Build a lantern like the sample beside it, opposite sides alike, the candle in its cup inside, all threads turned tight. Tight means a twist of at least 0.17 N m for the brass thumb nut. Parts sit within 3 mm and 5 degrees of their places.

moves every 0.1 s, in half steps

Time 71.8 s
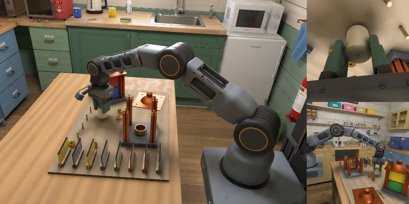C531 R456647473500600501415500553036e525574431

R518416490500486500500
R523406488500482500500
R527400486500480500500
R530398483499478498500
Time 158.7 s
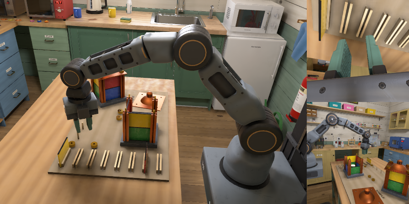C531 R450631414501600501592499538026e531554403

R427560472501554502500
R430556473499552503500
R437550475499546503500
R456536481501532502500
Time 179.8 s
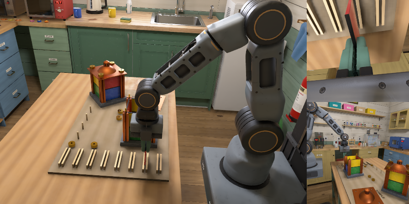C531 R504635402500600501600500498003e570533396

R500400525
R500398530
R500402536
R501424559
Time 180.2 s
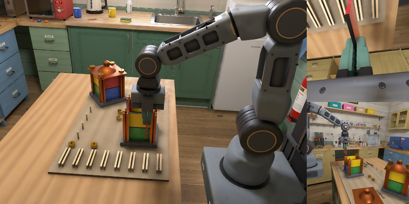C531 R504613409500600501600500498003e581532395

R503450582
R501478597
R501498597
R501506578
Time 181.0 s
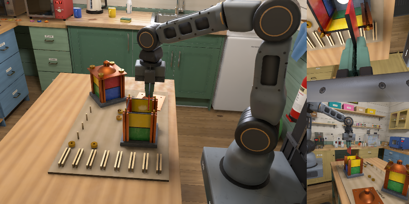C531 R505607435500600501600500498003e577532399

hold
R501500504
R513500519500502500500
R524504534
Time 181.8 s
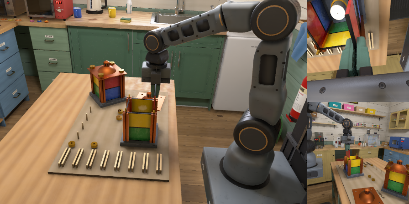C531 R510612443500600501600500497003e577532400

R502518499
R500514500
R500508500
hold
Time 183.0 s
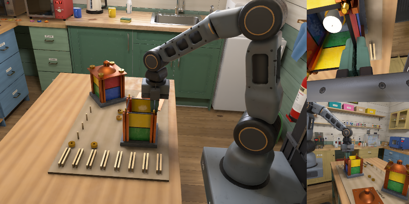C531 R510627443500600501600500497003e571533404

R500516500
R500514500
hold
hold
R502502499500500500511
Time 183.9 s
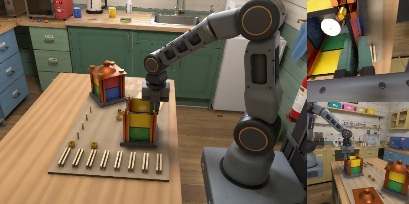C531 R510630443500600501600500497012e570534404

hold
hold
hold
R498474501
R499448504500498500534
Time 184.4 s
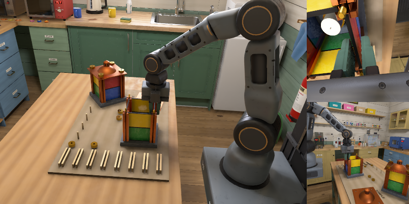C531 R510628443500600501600500497014e571534404

R500442523500488500500
R497452547500476500500
R496480575500462500500
R497506596500452500500
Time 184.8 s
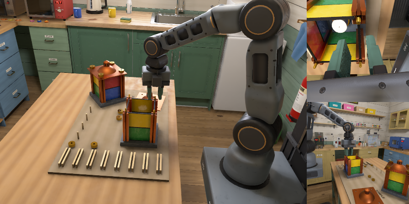C531 R510618453500600501599500515032e571534406

R497520602500448500500
R497524602500446500500
R499528602500446500500
R498536600500446500500
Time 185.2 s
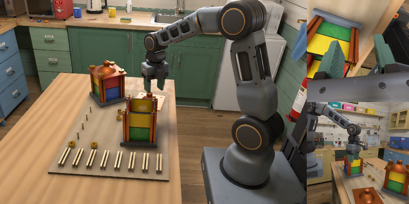C531 R510623475500600500585500553048e562539419

R498544598502444499500
R498548594503446501500
R498552592503446501500
R497556590502448499500
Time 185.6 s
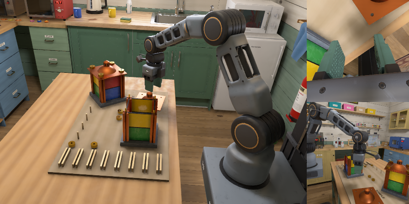C531 R509633496500600500556500583048e555549434

R498556585500450500500
R497552577501454502500
R498538556503466501500
R498522532502478499500
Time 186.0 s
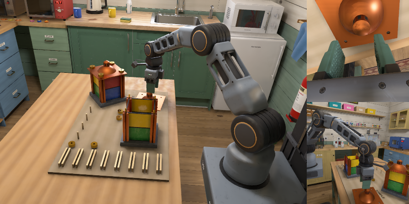C531 R509642511500600500529500596048e551562447

R499510515
hold
hold
hold
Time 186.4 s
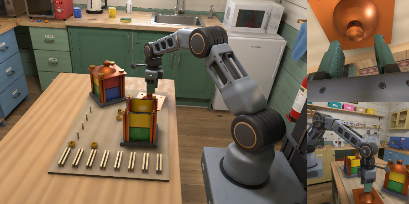C531 R509644514501600500522499598048e551564448

R490516501
R479534501
R484540501
R496536499
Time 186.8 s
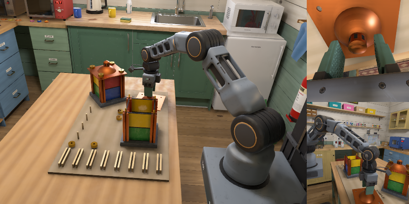C531 R506650515501600500522499598048e548567450

R499522498
hold
hold
R502500499500500500460
R500500500500500500460
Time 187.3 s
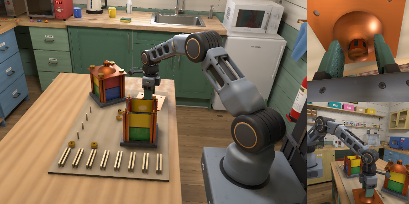C531 R506653515500600501522499598048e548568450

R500500500500500500460
hold
hold
R500500500500500500460
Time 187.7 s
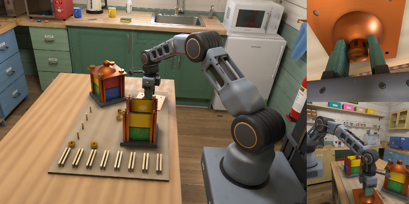C531 R506653515500600501522499598028e548568450

hold
hold
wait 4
R500478500
R501454496
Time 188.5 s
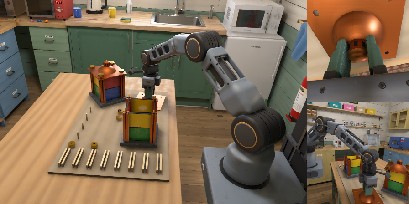C531 R506652515501600500522499598027e548568450

R502436480501498502500
R502428463500496500500
R503424448500494500500
R505422439500494500500
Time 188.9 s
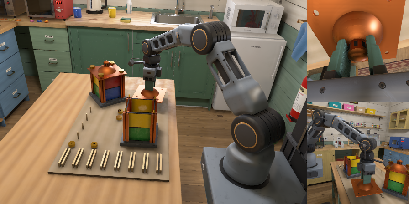C531 R506637507500600501519499598027e551557442

R507420434500494500500
R505422435499492498500
R506422437499492498500
R505424435498494501500
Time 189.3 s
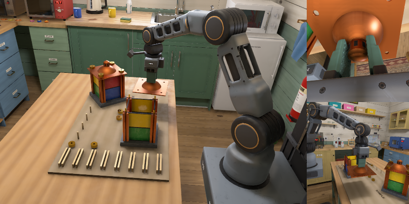C531 R508620493501600501514499599027e557545429

R506426432498494501500
R505430428500492500500
R506448418500492500500
R509470408500494500500
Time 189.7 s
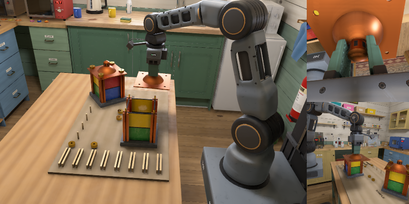C531 R509606476500600501509499600027e565537416

R508494406499494498500
R506512413499494498500
R505520435498494501500
R505518458
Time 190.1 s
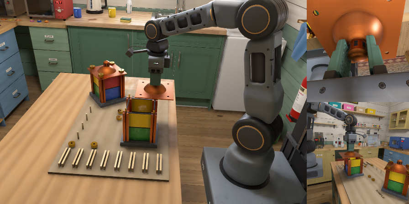C531 R511608458500600501504499600027e572534406

R502510480
hold
hold
hold
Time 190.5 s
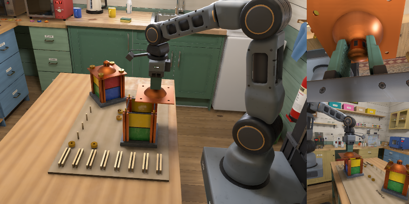C531 R511609456500600500504500600027e573533405

R483498489
R467498478
R458500470
R457500468
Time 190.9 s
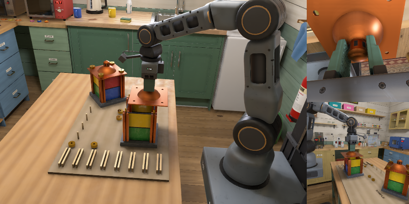C531 R504610451500600501504499600027e570534405

R461504471
R466508476
R480512486
R494514496
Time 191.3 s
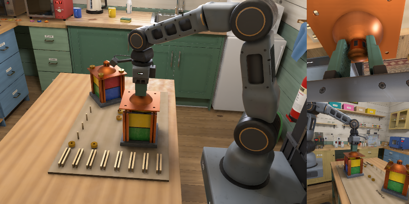C531 R498612446500600501504499600027e566535406

R502514499
R502512499
R500510500
R500508500
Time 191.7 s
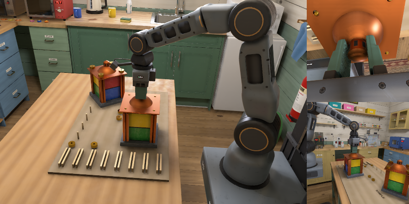C531 R498615446500600500504500600027e566535406

R500506500
hold
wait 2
R501500502
R501502502
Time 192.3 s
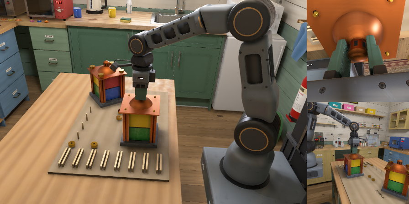C531 R498616446500600500504500600027e565535406

R502506499
R502506499
R500502500
hold
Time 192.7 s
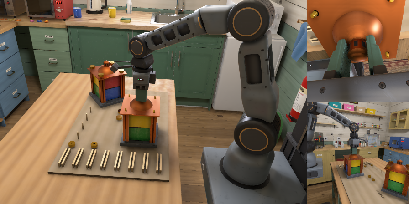C531 R498617446500600501504499600027e565535407

hold
R500500500500500500513
hold
hold
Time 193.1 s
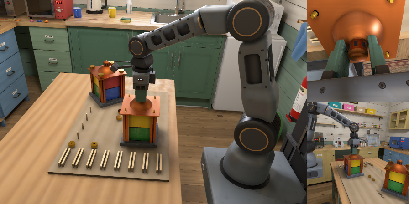C531 R498617447500600501504499600036e565535407

hold
hold
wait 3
R500474500
R497444503500498500497
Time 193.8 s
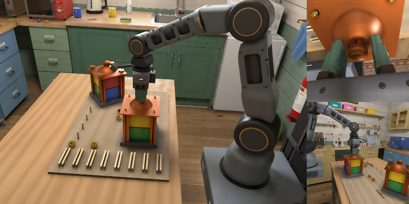C531 R498615447500600501504499600040e566535406

R491420511500486500500
R482408521500472500500
R474404528500464500500
R467406534500460500500
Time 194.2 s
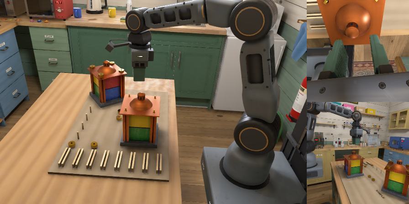C531 R495595450500600501486499599037e566535407

R457420548500458500500
R446440563500456500500
R435470575500454500500
R431502577500454500500
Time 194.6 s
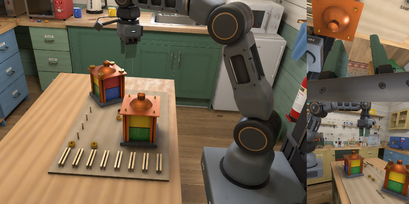C531 R484582463500600501455499589037e553542416

R442542566500452500500
R457578548500452500500
R477598525503454501500
R492608509503458501500
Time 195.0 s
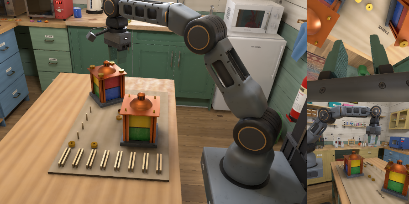C531 R474596474500600501427500568037e543551425

R500610500500460500500
R500610500500460500500
R500610500501462502500
R502608499501462502500
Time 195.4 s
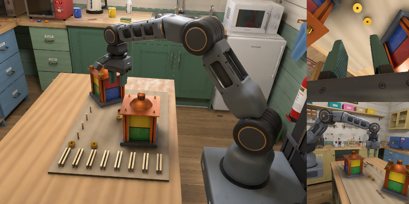C531 R474620474500600501409500542037e541553426

R502606499500462500500
R500608500500462500500
R500600500500464500500
R500584500500468500500
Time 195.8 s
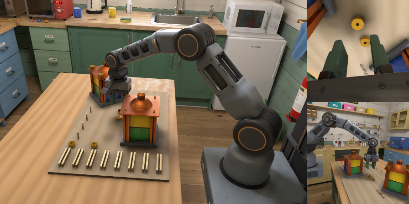C531 R474643474500600500401500515037e536559429

R500562500500478500500
R500534500501488502500
R502514499
hold
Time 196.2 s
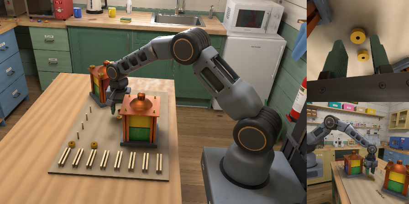C531 R474652474500600501400500503037e534562431

hold
hold
R497514499
R497530497
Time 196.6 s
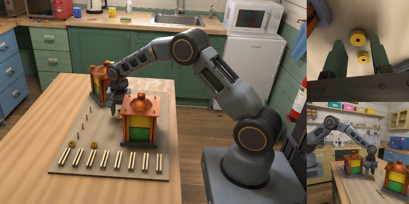C531 R473655474499600501400499503037e534563431

R499534496
R499528498
R500516500
hold
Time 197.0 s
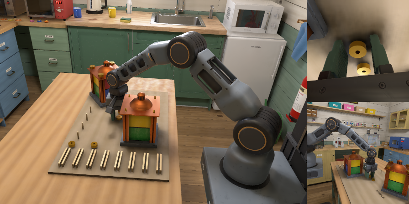C531 R473660474500600501400500503037e532566432

hold
R500500500500500500463
hold
hold
hold
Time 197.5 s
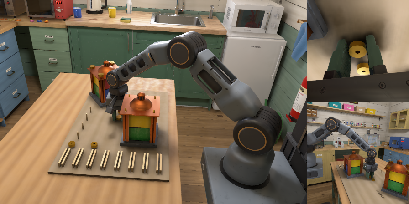C531 R473660474500600500400500503025e532566432

hold
hold
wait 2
R500476500
R502448499500498500500
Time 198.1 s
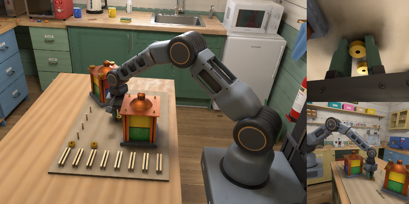C531 R473658474500600501400500503024e532565432

R506426498500492500500
R508416497500484500500
R509404497499478498500
R511398496499476498500
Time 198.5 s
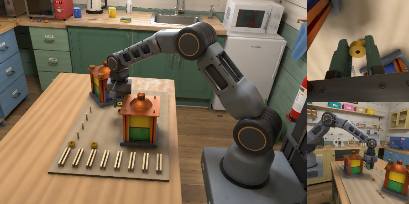C531 R475640473500600501400500492024e538556428

R511394496500474500500
R516396492500472500500
R540418482500472500500
R565444473500472500500
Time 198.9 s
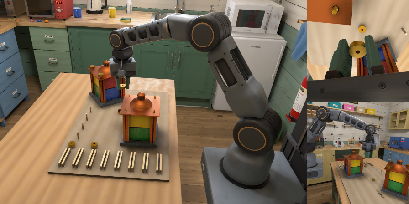C531 R480618471500600501404500472024e547547422

R584470467499472498500
R593490464499474498500
R595498463500476500500
R593496462500476500500
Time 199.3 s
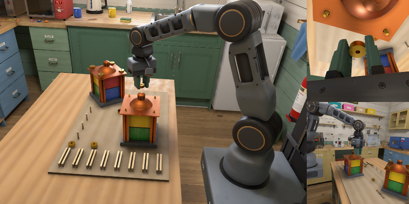C531 R500614463499600501412500453024e562537413

R570496470499482498500
R545500483499488498500
R521502493
R506500498
